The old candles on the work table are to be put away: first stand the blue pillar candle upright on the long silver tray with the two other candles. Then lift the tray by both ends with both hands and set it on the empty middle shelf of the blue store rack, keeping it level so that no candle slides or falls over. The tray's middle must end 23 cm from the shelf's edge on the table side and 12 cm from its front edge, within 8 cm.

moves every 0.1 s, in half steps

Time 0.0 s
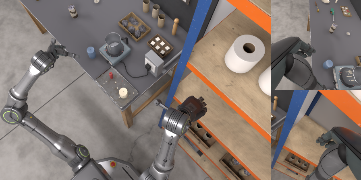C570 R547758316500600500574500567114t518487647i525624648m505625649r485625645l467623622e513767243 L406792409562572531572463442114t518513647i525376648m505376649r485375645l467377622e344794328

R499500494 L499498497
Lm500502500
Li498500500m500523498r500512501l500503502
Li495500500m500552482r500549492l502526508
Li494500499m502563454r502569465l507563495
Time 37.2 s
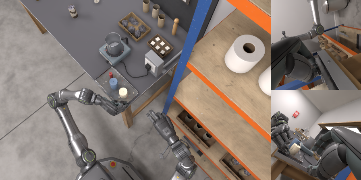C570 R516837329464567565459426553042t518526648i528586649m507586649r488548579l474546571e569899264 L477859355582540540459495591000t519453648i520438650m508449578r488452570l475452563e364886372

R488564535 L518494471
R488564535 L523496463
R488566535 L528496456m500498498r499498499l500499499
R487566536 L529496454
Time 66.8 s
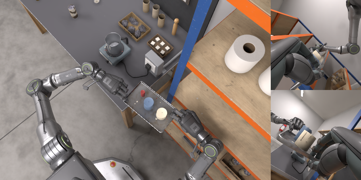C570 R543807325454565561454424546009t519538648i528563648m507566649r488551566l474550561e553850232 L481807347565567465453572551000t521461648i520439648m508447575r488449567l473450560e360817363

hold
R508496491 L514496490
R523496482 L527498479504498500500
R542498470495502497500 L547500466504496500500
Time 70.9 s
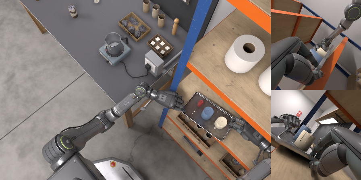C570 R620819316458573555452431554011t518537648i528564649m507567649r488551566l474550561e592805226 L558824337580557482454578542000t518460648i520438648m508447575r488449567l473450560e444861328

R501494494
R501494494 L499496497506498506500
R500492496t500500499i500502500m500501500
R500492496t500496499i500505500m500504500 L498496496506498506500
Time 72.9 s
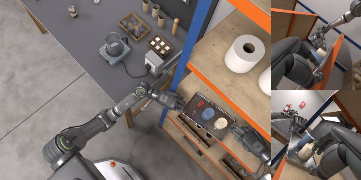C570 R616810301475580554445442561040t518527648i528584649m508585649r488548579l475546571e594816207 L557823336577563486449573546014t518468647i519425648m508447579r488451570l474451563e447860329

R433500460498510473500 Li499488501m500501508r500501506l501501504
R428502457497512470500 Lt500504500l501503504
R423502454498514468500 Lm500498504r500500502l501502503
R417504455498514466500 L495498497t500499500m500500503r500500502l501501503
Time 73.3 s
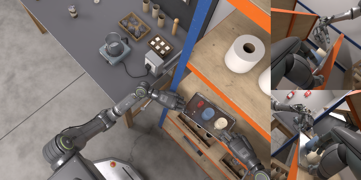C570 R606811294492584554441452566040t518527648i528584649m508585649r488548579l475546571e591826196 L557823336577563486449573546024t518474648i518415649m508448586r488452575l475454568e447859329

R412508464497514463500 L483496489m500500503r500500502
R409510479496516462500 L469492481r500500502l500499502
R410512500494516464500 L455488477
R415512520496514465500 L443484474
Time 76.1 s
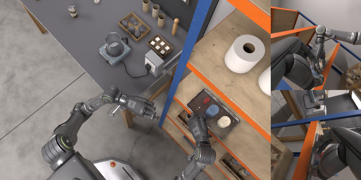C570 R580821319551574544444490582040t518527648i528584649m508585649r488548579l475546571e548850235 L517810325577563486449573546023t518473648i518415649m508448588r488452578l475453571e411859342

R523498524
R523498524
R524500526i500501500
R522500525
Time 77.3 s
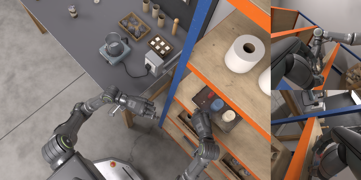C570 R583820322551574544444489582040t517527647i528585649m508585649r488548579l475546571e552848236 L517811325577563486449573546023t518473648i518415649m508448588r488452578l475453571e411859342

R475472419
R484468405
R492466396
R496466396
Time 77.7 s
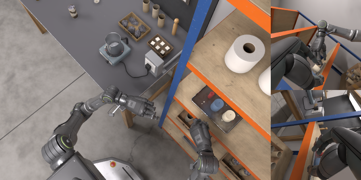C570 R580815306551573545444489582041t518526648i528585649m508585649r488548579l475546571e557849229 L517810325577563486449573546023t518473648i518415649m508448588r488452578l475453571e411859342

R497470406
R498474421
R498480440
R499484457
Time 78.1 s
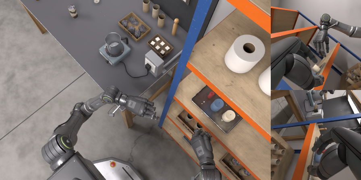C570 R579811294551573545444489582041t518526648i528585649m508585649r488548579l475546571e567847217 L517810325577563486449573546023t518473648i518415649m508448588r488452578l475453571e411859342

R500490474
hold
hold
hold
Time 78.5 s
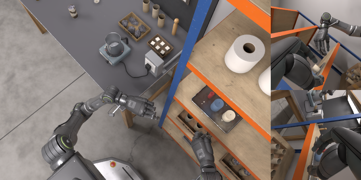C570 R580810292551574544444489582041t518526648i528585649m508585649r488548579l475546571e570845214 L517811325577563486449573546023t518473648i518415649m508448588r488452578l475453571e411859342

hold
hold
hold
hold
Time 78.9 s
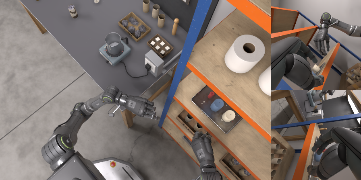C570 R580810292551574544444489582041t518526648i528585649m508585649r488548579l475546571e570845214 L517810325577563486449573546023t518473648i518415649m508448588r488452578l475453571e411859342

hold
hold
hold
hold
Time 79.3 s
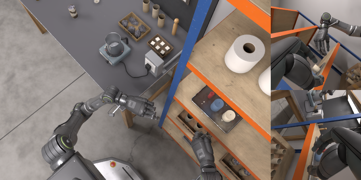C570 R580810292551574544444489582041t518526648i528585649m508585649r488548579l475546571e570845214 L517810325577563486449573546023t518473648i518415649m508448588r488452578l475453571e411859342

done
